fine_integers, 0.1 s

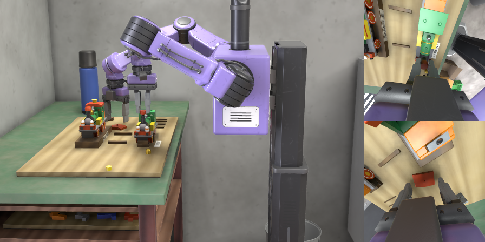R 525 -232 62, 1 -1 -100, 95 -32 1, 69. L 380 -26 143, 0 0 -100, -100 -3 0, 21. Base. Camera 50 1684 526, 11 -96 -24, -99 -11 -2
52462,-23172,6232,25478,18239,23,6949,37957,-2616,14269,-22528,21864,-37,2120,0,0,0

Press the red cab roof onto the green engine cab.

52370,-23088,5815,25476,18239,24,6949,37968,-2623,14274,-22527,21860,-39,0,0,0,-2
